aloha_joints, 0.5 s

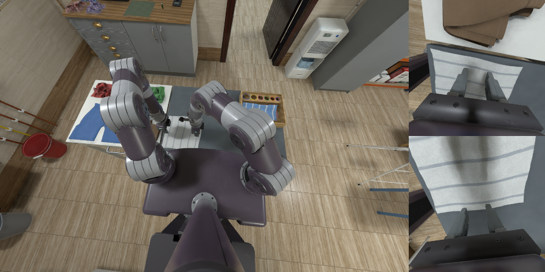R joints -44 52 38 74 -1 17 135, 345 87 879, 0 -1 -100, 100 1 0, 40. L joints 20 43 44 93 -1 0 -109, 349 293 881, 0 0 -100, 100 0 0, 40. Torso joints 863. Base. Camera -2 8 1713, 36 3 -93, 9 -100 0
[0.343, 0.757, 0.759, 1.624, -0.012, 0.000, -1.905, 0.43, -0.773, 0.901, 0.656, 1.289, -0.022, 0.303, 2.357, 0.43, 0.863, 0.000, 0.000, 0.000]

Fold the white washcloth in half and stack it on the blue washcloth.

[0.348, 0.930, 0.635, 1.633, -0.008, -0.059, -1.914, 0.43, -0.776, 1.003, 0.650, 1.216, -0.024, 0.278, 2.362, 0.43, 0.862, 0.000, 0.000, 0.000]
